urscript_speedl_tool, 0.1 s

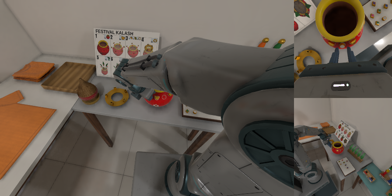R 3 436 375, 29 89 34, 77 0 -64, 26. Base. Camera 557, 0 77 64, 100 0 0

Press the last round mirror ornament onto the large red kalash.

speedl(in_tool([0.005, 0.160, -0.064, -0.11, -0.39, -0.26]), a=5)
rq_move(195)
set_base([0.000, 0.000, 0.00])
